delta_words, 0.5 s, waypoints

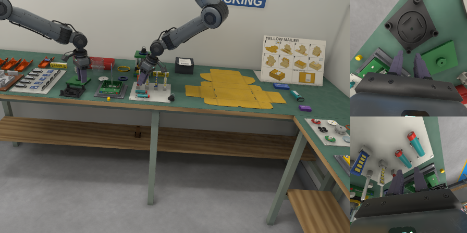R -127 627 1388, -36 93 0, -34 -13 -93, 28. L -439 632 1377, 0 100 0, -63 0 78, 30. Base. Camera 1501, 4 51 86, 100 -9 0

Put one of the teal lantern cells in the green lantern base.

R left 1 down 3 away 1 tipaway 9 ccw 20 tipleft 6 L right 0
